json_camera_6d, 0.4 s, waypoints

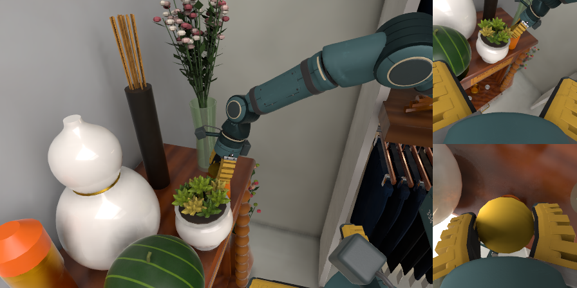R 6 75 760, -31 83 47, -23 -54 81, 56. L 97 132 306, -35 -17 92, 89 -37 27, 87. Camera 594, -5 -82 -57
{"right": {"position": [0.006, 0.075, 0.760], "rotation": [-0.921, -0.145, -0.362, -0.232, -0.543, 0.807], "gripper": 0.056}, "left": {"position": [0.097, 0.132, 0.306], "rotation": [-0.299, -0.913, -0.277, 0.889, -0.372, 0.268], "gripper": 0.087}}

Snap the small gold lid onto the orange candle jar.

{"right": {"position": [0.007, 0.083, 0.765], "rotation": [-0.925, -0.143, -0.353, -0.224, -0.544, 0.809], "gripper": 0.046}, "left": {"position": [0.097, 0.132, 0.307], "rotation": [-0.300, -0.913, -0.277, 0.888, -0.373, 0.268], "gripper": 0.087}}
